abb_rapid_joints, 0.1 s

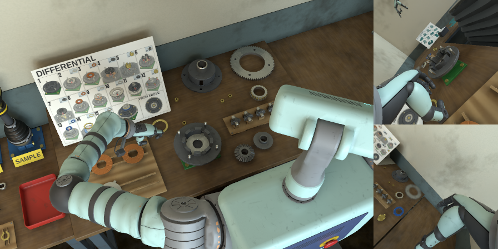R joints 70 142 -55 121 143 -68 24, 305 -454 443, -1 0 -100, 100 0 -1, 61, tips 13 -11 103, 13 89 104, 5 37 63. L joints 57 62 -73 86 144 -56 -66, 460 204 79, 0 -15 -99, -1 99 -15, 18, tips 13 -18 91, 14 -61 92, 5 -36 62. Torso joints 301. Base. Camera -156 301 1180, 49 -18 -85, -37 -93 -1
T_ROB_R: MoveAbsJ [69.8,142.1,-54.7,121.3,142.5,-68.0,23.6], vmax, fine, tool0;
T_ROB_R: g_MoveTo 60.8;
T_ROB_R: Set_thumb [12.7,-10.6,103.2];
T_ROB_R: Set_index [13.2,88.9,103.9];
T_ROB_R: Set_middle [5.3,36.8,62.5];
T_ROB_L: MoveAbsJ [56.6,62.3,-72.9,85.8,143.9,-56.3,-66.1], vmax, fine, tool0;
T_ROB_L: g_MoveTo 17.7;
T_ROB_L: Set_thumb [13.4,-18.1,90.8];
T_ROB_L: Set_index [13.8,-60.5,91.6];
T_ROB_L: Set_middle [5.4,-36.3,62.4];
Set_torso [300.7];
Set_base [0.0,0.0,0.0];

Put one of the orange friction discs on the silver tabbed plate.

T_ROB_R: g_MoveTo 60.7;
T_ROB_R: Set_thumb [12.6,-10.3,103.3];
T_ROB_R: Set_index [13.1,89.0,104.1];
T_ROB_R: Set_middle [5.4,36.6,62.8];
T_ROB_L: MoveAbsJ [54.6,60.1,-71.9,77.4,145.3,-61.3,-70.5], vmax, fine, tool0;
T_ROB_L: Set_thumb [13.9,-18.2,90.8];
T_ROB_L: Set_index [13.7,-60.6,91.5];
T_ROB_L: Set_middle [5.4,-36.3,61.9];
Set_base [0.0,-0.2,0.0];
